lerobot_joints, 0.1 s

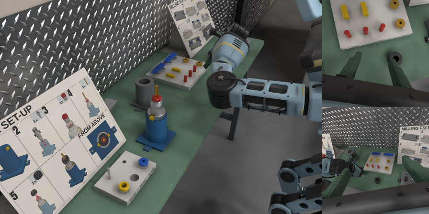R joints 56 101 26 135 -77 57 35, 401 -283 424, 83 38 -40, 41 -91 -1, 110. L joints 109 8 -75 96 -127 87 57, 555 -75 117, 48 -23 -85, -43 -90 0, 58. Torso joints 366. Base. Camera 198 1066 739, 38 -71 -59, -88 -48 1
{"right_j1.pos": 55.9, "right_j2.pos": 101.2, "right_j3.pos": 25.6, "right_j4.pos": 135.4, "right_j5.pos": -77.2, "right_j6.pos": 57.3, "right_j7.pos": 35.3, "right_grip.pos": 100, "left_j1.pos": 109.2, "left_j2.pos": 7.8, "left_j3.pos": -74.9, "left_j4.pos": 95.6, "left_j5.pos": -127.0, "left_j6.pos": 87.1, "left_j7.pos": 56.9, "left_grip.pos": 53, "t1.pos": 365.6, "forward.pos": 0.0, "left.pos": 0.0, "turn_left.pos": 0.0}

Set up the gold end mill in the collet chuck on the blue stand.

{"right_j1.pos": 55.9, "right_j2.pos": 101.1, "right_j3.pos": 25.6, "right_j4.pos": 135.4, "right_j5.pos": -77.2, "right_j6.pos": 57.4, "right_j7.pos": 35.2, "right_grip.pos": 100, "left_j1.pos": 108.0, "left_j2.pos": 1.7, "left_j3.pos": -77.0, "left_j4.pos": 89.7, "left_j5.pos": -128.9, "left_j6.pos": 84.0, "left_j7.pos": 55.3, "left_grip.pos": 69, "t1.pos": 365.6, "forward.pos": 0.0, "left.pos": 0.2, "turn_left.pos": 0.0}
